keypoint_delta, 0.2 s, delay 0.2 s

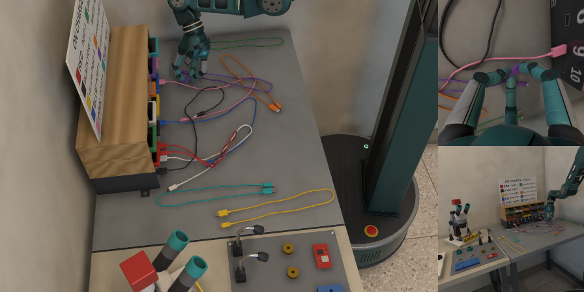R -150 1023 1094, -21 97 -7, -74 -11 67, 13, tips 0 -10 153, 23 13 155, -8 4 153. Base. Camera 1058, -5 78 62, 100 6 0

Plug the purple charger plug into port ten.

R518496497451491514473489496t500507496i494496498m506496497
